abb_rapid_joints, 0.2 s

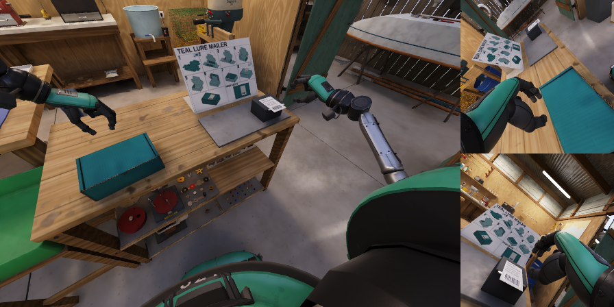R joints 4 45 20 93 101 -33 -54, 569 -455 191, 74 19 -65, 62 17 76, 31, tips 15 24 125, 24 70 125, 7 70 125, -10 40 66, -21 39 60. L joints 65 35 -34 64 81 -89 -56, 594 241 162, 0 1 -100, -34 94 1, 36, tips 15 -21 124, 24 -72 125, 6 -72 126, -10 -40 66, -22 -39 59. Torso joints 286. Base. Head -18 46. Camera 106 -28 496, 61 -22 -77, -31 -95 2
T_ROB_R: MoveAbsJ [3.8,45.4,20.2,93.4,100.9,-33.0,-53.9], vmax, fine, tool0;
T_ROB_R: g_MoveTo 30.7;
T_ROB_R: Set_thumb [15.0,23.9,124.5];
T_ROB_R: Set_index [23.8,69.7,125.4];
T_ROB_R: Set_middle [6.5,69.5,125.1];
T_ROB_R: Set_ring [-9.7,40.4,66.1];
T_ROB_R: Set_little [-20.9,39.2,59.8];
T_ROB_L: MoveAbsJ [65.3,35.0,-34.0,63.5,81.3,-89.4,-55.6], vmax, fine, tool0;
T_ROB_L: g_MoveTo 36.0;
T_ROB_L: Set_thumb [15.1,-21.3,124.4];
T_ROB_L: Set_index [23.6,-72.3,125.4];
T_ROB_L: Set_middle [6.1,-72.3,125.6];
T_ROB_L: Set_ring [-9.7,-40.5,66.1];
T_ROB_L: Set_little [-21.6,-38.9,59.1];
Set_torso [285.8];
Set_base [0.0,0.0,0.0];
Set_head [-18.1,45.7];

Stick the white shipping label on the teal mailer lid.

T_ROB_R: MoveAbsJ [5.2,45.6,18.7,92.3,100.6,-32.8,-53.9], vmax, fine, tool0;
T_ROB_R: g_MoveTo 30.5;
T_ROB_R: Set_thumb [15.1,23.7,124.7];
T_ROB_R: Set_index [23.8,69.3,125.3];
T_ROB_R: Set_middle [6.5,69.4,125.6];
T_ROB_R: Set_ring [-9.8,40.6,66.1];
T_ROB_R: Set_little [-20.6,39.1,59.8];
T_ROB_L: MoveAbsJ [66.2,34.0,-34.4,60.8,81.0,-89.3,-56.8], vmax, fine, tool0;
T_ROB_L: g_MoveTo 35.9;
T_ROB_L: Set_thumb [15.0,-21.6,124.3];
T_ROB_L: Set_index [23.6,-72.4,125.9];
T_ROB_L: Set_middle [6.0,-72.3,125.6];
T_ROB_L: Set_ring [-9.8,-40.6,66.1];
T_ROB_L: Set_little [-21.4,-38.9,59.0];
Set_base [-12.6,-0.7,-1.5];
